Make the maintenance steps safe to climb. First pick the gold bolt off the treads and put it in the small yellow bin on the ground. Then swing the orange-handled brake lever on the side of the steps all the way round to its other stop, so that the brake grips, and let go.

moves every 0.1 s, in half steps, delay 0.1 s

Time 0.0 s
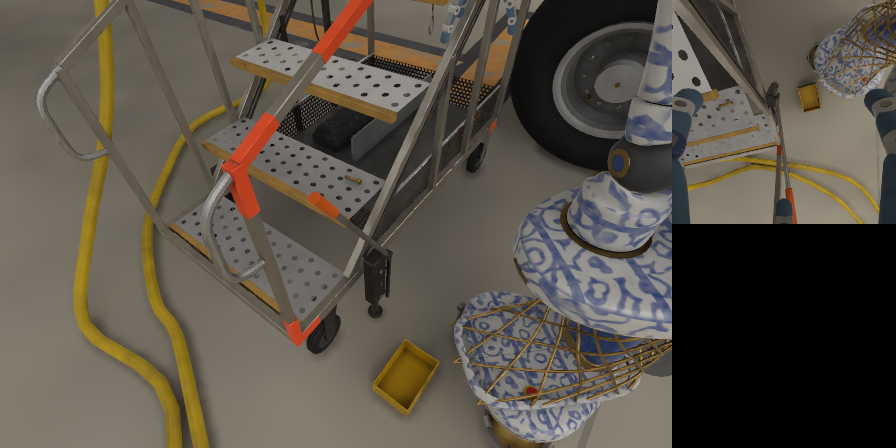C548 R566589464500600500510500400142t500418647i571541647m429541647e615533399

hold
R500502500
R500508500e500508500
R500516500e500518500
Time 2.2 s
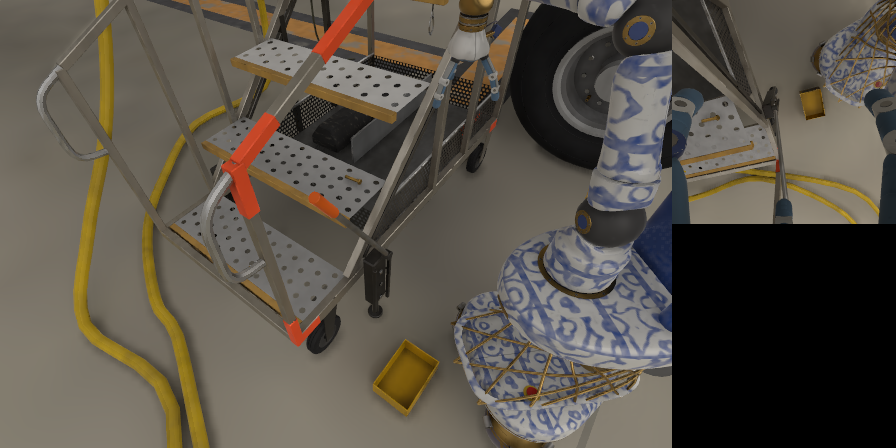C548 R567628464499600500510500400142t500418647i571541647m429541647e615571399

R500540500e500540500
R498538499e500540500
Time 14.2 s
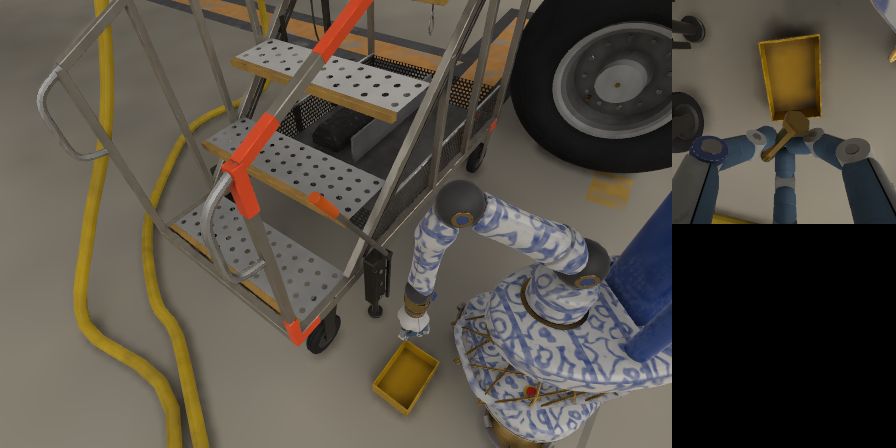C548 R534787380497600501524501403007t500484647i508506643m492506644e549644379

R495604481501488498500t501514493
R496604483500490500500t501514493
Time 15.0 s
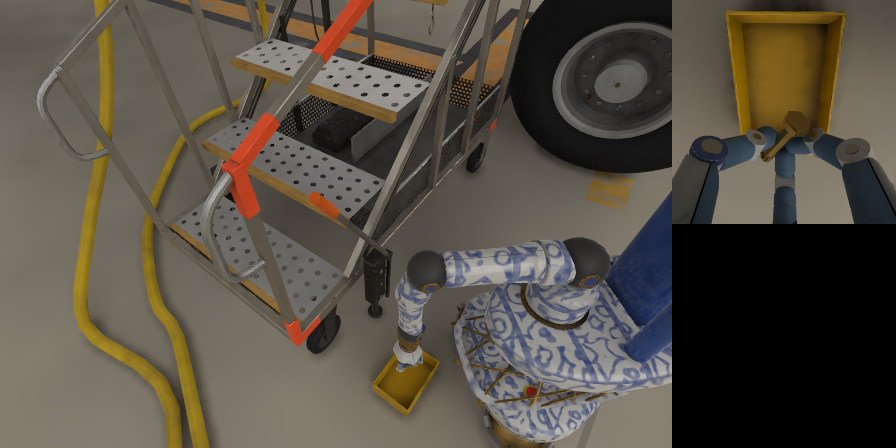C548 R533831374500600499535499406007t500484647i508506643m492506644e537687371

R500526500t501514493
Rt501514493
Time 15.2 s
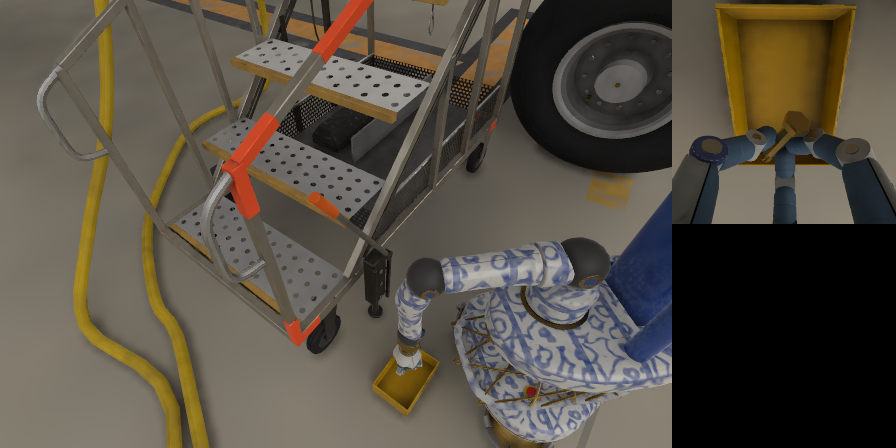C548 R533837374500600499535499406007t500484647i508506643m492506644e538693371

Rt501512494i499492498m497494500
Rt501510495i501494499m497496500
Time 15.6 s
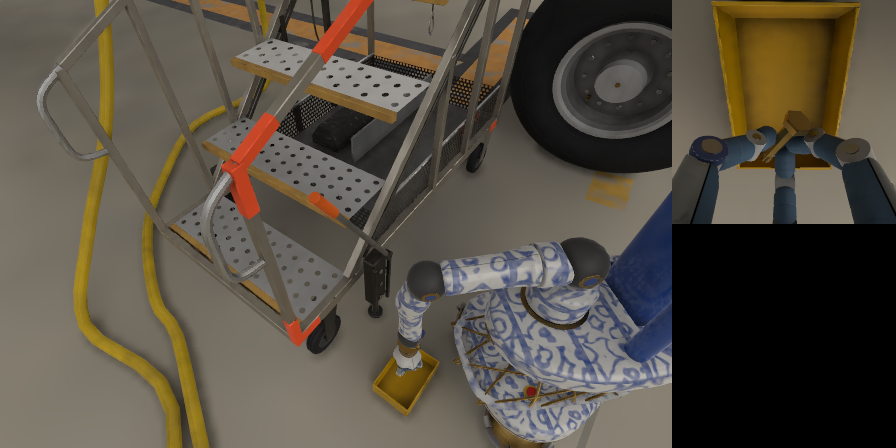C548 R533838373500600499535499406008t500484647i508506643m491506645e538694370

R500510500t501513493
R503528503
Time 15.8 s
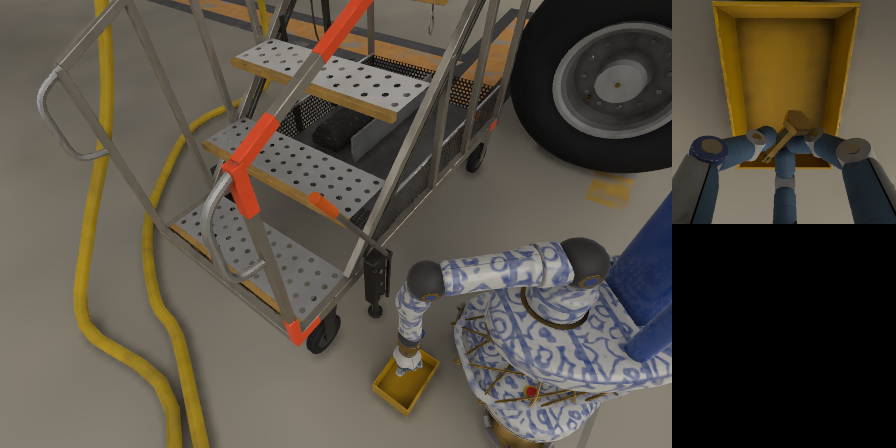C548 R533838373500600499535499406008t500484647i509506643m491506644e538694370

R505548504t501511494
R503562503t501511495i499492498m497495500
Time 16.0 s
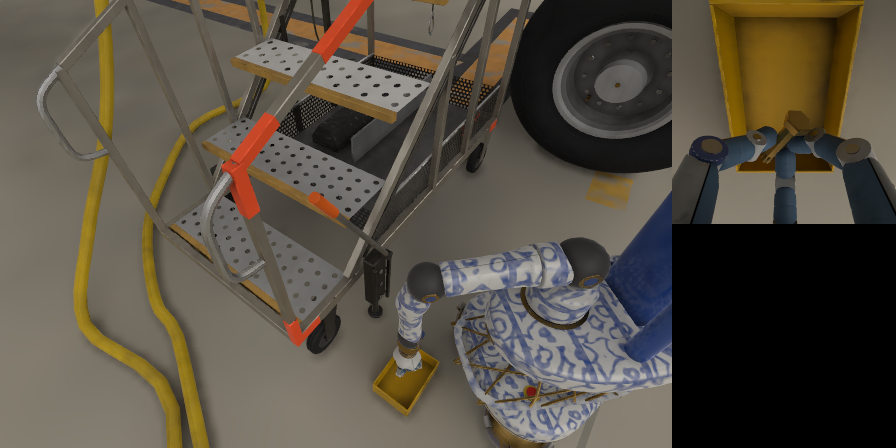C548 R533841374500600499535499406008t500485646i509507643m491507645e538697371

R503568503t501513493i497491496m498494499
R503572503502498501500t501515492i496490495m500493498
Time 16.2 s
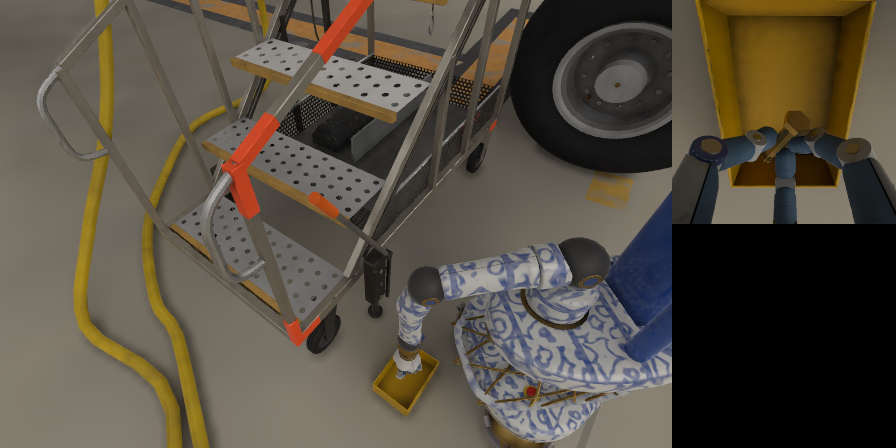C548 R533848374500600499535499406009t500485646i509507643m491507645e539704372

R503570500t501514493i495490495m500492498
R500562500t501513493i496490495
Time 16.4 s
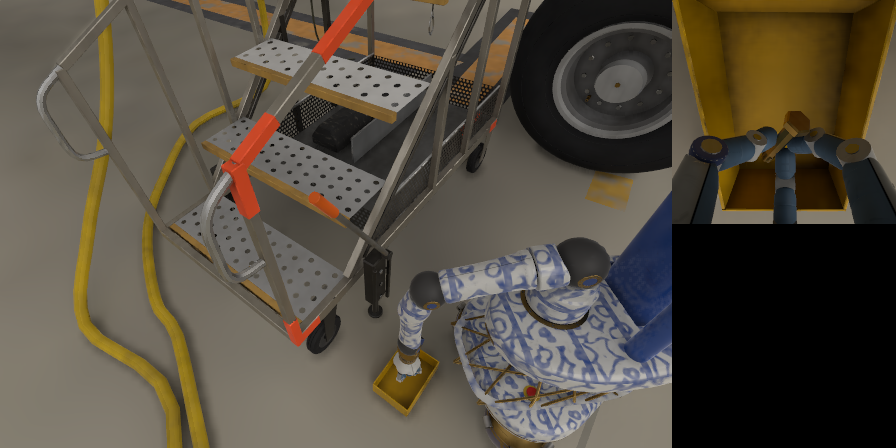C548 R534856374500600500535500406008t500485646i508507643m491507644e542712374

R500550500t501513493
R500540500499500502500
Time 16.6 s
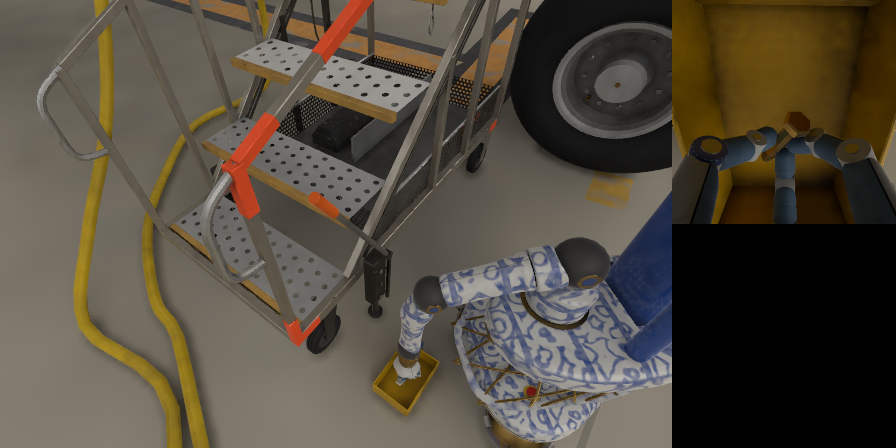C548 R534863374500600500535500406008t500485646i508506643m491506644e545720376

R500528500
R500516500
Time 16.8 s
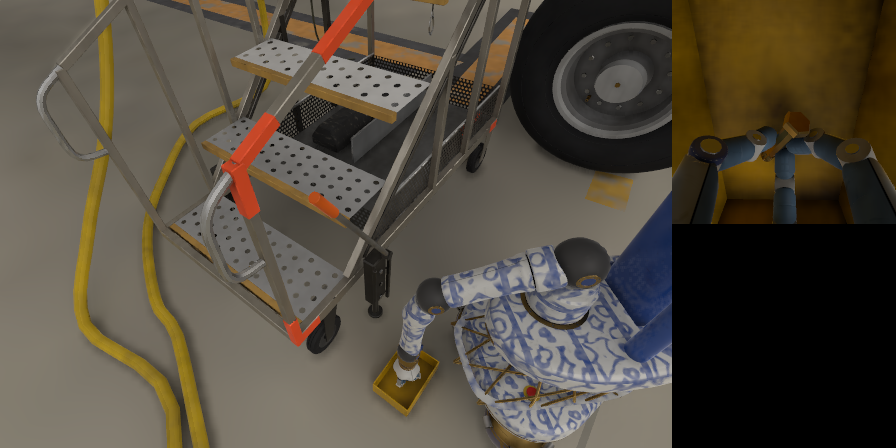C548 R534868374500600500535500406008t500485646i508506643m491506644e547725378

R498510499t501507497i498495498m499497500
Rt500501500i499500500m499500501
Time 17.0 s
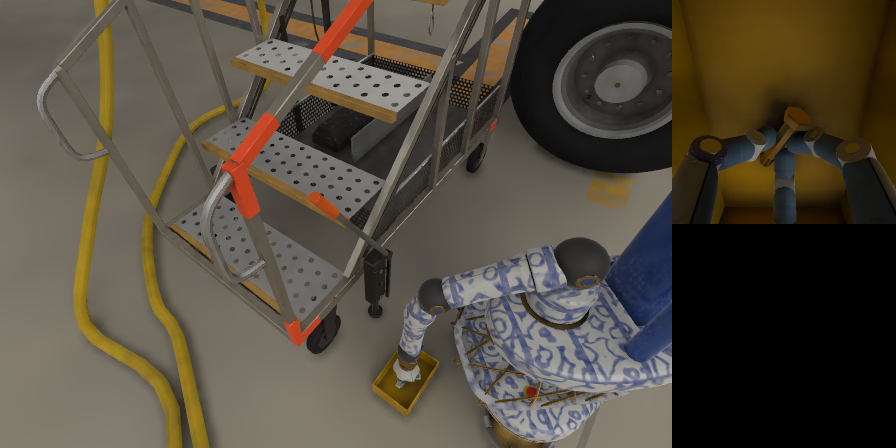C548 R534869374500600499535500406008t500484646i509506643m491506644e548727378

Rt500499500i501501501m498501501
Rt500499499i502501500
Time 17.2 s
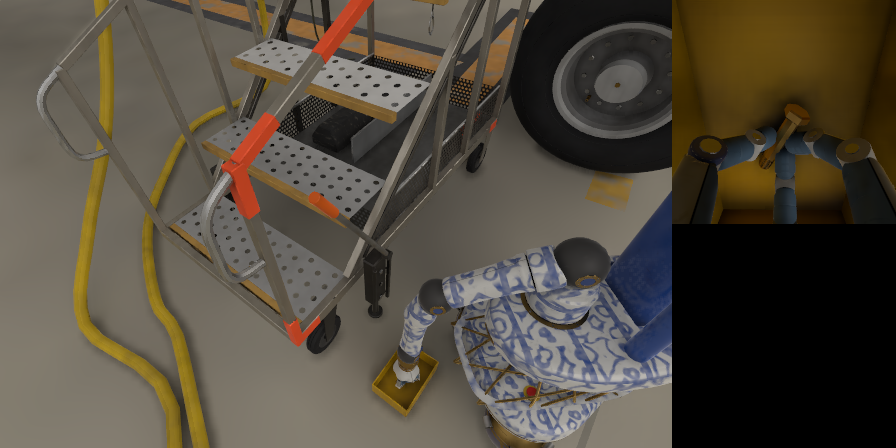C548 R533870374499600499535500406008t500484647i508506642m491506644e549727379

Rt500498499i503501500m496501500
Rt500497500i504501500m496501500
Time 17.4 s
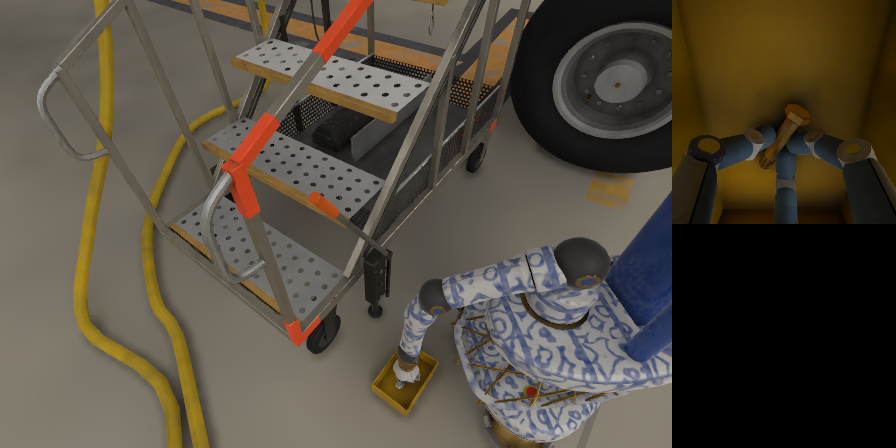C548 R533870374499600499535500406010t500483646i508507643m491507644e549727378

Rt500491500i512505502m488505501
Rt500493500i512505503m489505502
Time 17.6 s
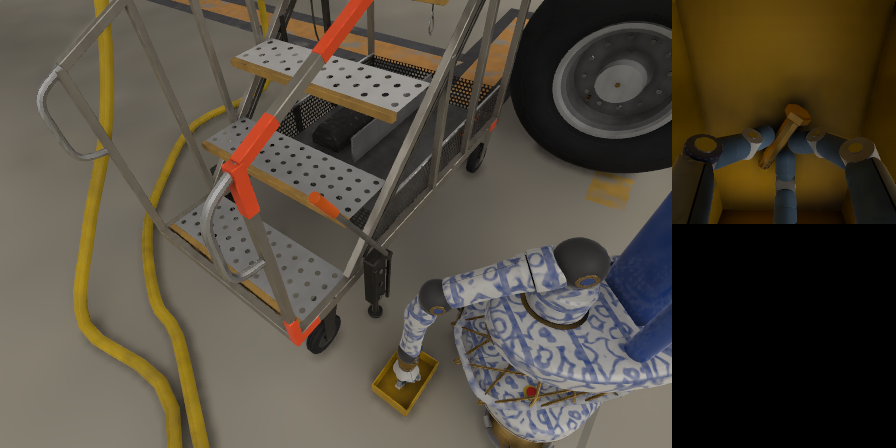C548 R533870374499600499535500406014t500481646i510508643m489508644e549728379

Rt500495500i508504503
Ri504502502
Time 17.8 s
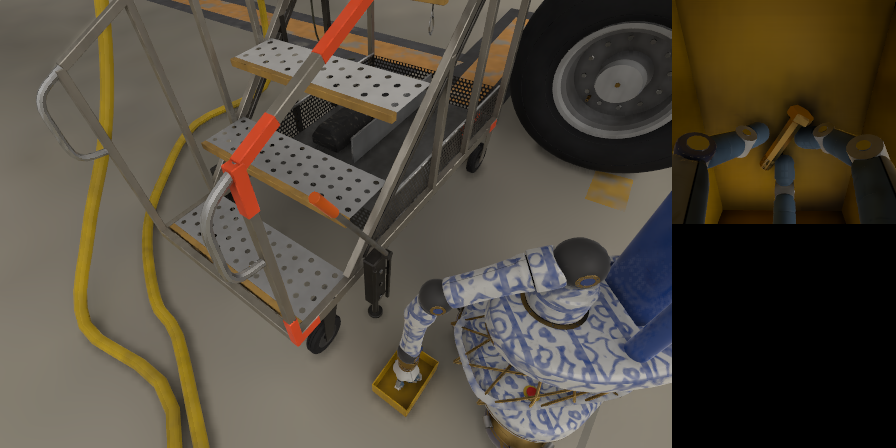C548 R533870374499600499535500406028t500475646i518511644m482511645e549728379

hold
Rm499500501
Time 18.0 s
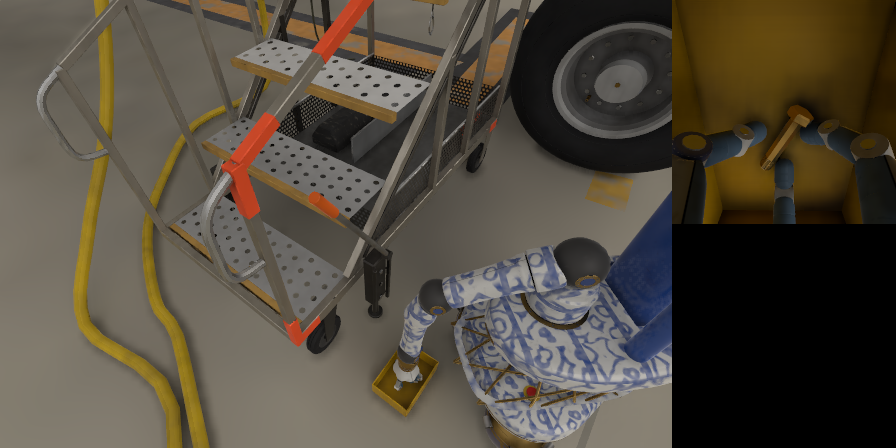C548 R533870374499600499535500406034t500474646i521513646m478513646e549728379

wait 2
R500478500
R500456500
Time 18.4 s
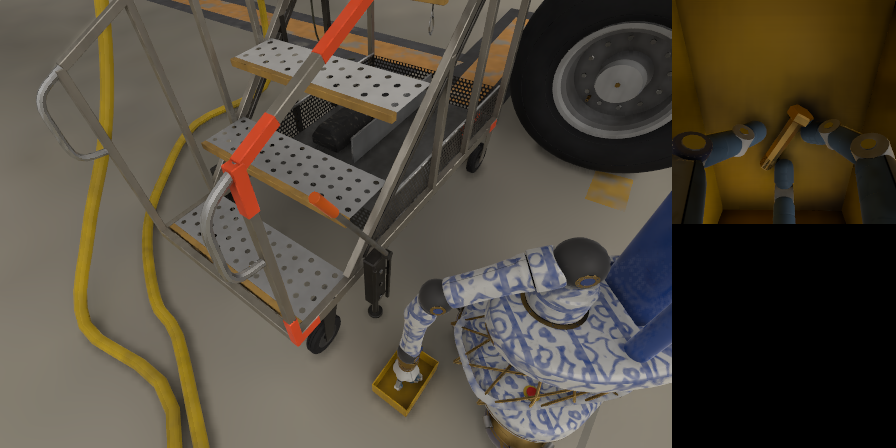C548 R533870374499600499535500406035t500474646i521513646m478513647e549727379

R500434500
R502418501
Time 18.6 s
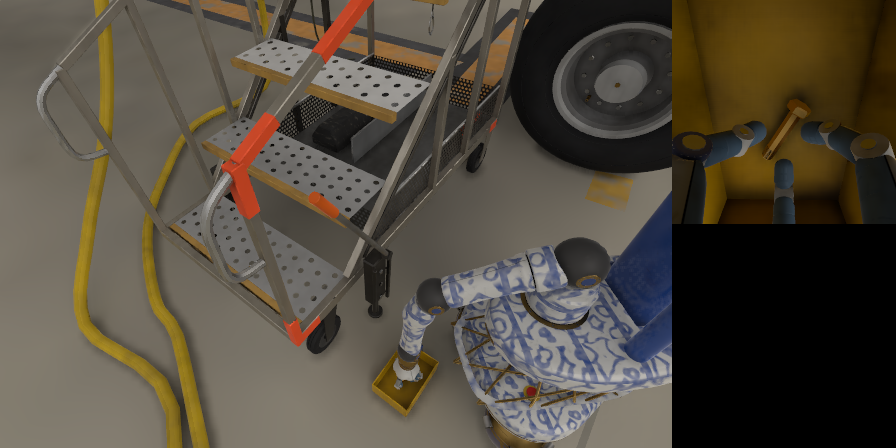C548 R533865374499600499535500406035t500474646i522513646m478513647e546722376

R500404500
R500392500t500497501i504502501m497502500
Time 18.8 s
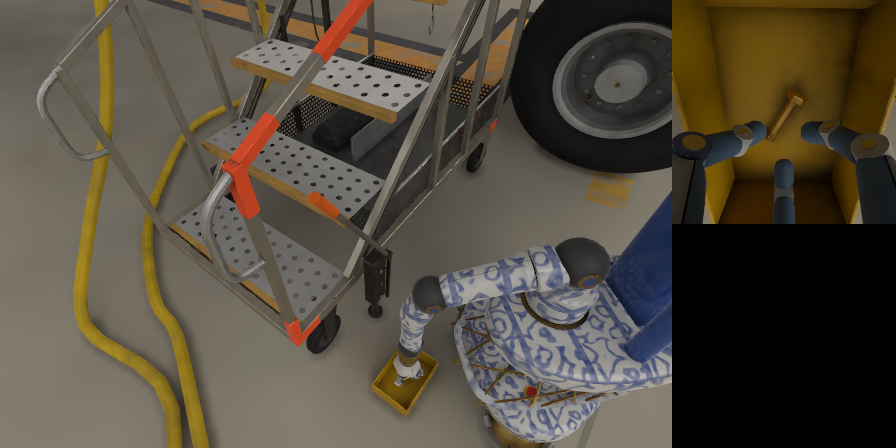C548 R534854374499600499535500406035t500474646i522513646m478513647e540707371

R498388499500502500500t500491501i509505501m492505500
R496388499502502501500t500486500i513507500m488507500
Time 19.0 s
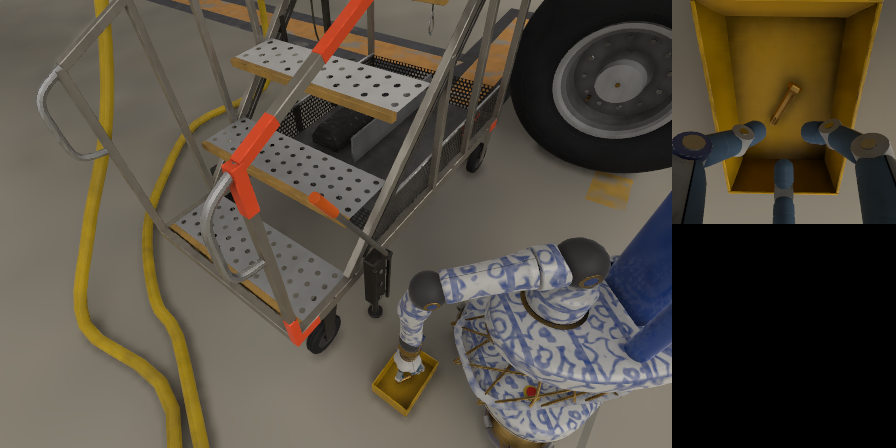C548 R533845374499600499535500407036t500473646i522513646m477513647e539701369

R495388496503502505500m490506500
R494388495506502508500
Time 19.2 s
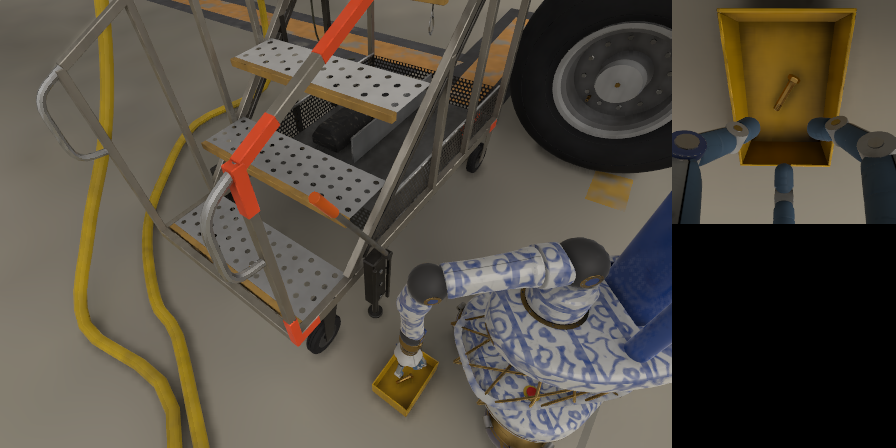C548 R533833374497600500535501406052t500465647i529517647m471517647e537689366

R491388495507504511500
R487388494507504514500
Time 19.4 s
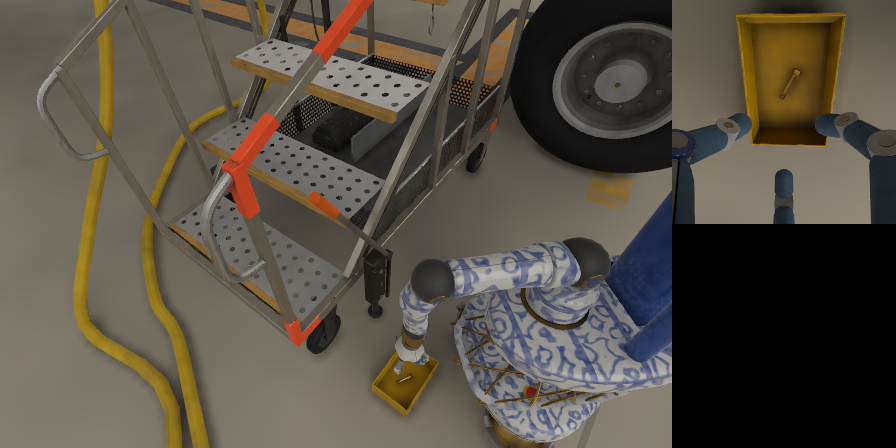C548 R532820374494600502534504406063t500460646i534520646m466520647e539678359

R485390493507506516500
R485390490509506518500
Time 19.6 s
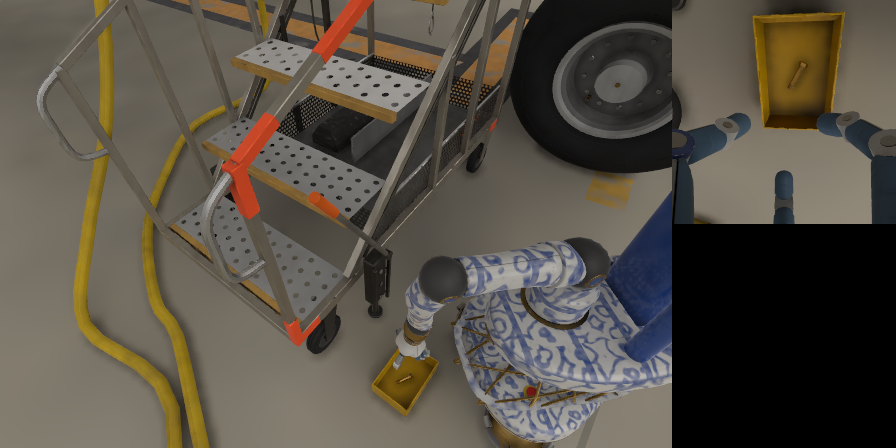C548 R531805373487599505531509405065t500459646i535520646m465520647e544661349

R485390490510506519500
R485390490509506520500
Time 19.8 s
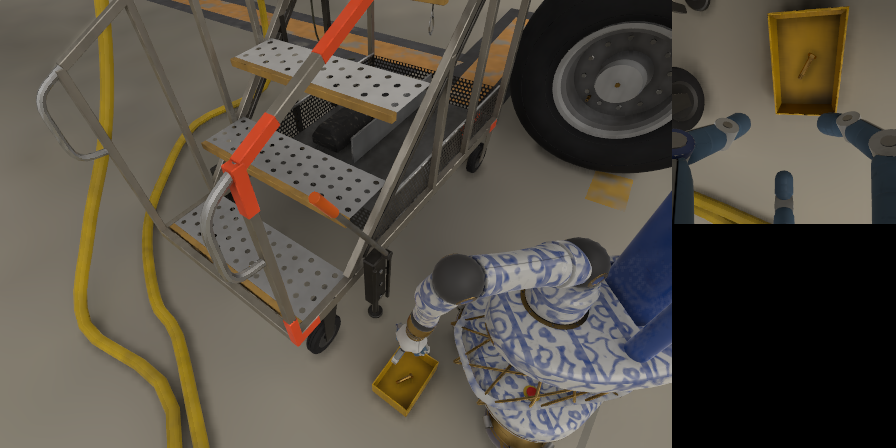C548 R529796372482598508529513405065t500459646i535520646m465520647e547656346

R484390492509506520500
R482390493512506520500
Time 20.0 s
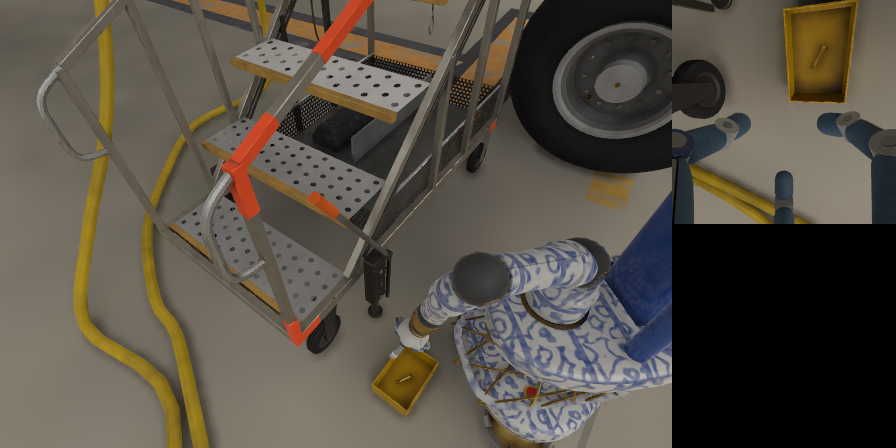C548 R528784371475596511525518405065t500459646i535520646m465520647e554647340

R481390495513506521500
R480390493512506523500
